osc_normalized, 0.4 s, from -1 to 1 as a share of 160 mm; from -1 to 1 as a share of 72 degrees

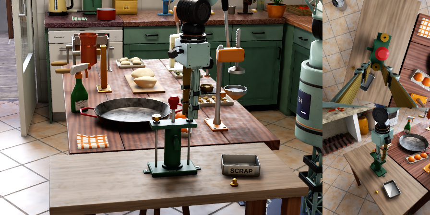R 763 433 983, 0 0 -100, 15 -99 0, 42. Camera 1190 2127 1562, -18 -93 -31, -98 18 1

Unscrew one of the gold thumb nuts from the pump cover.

[0.000, 0.000, 0.000, -0.001, 0.000, -0.493, 0.52]
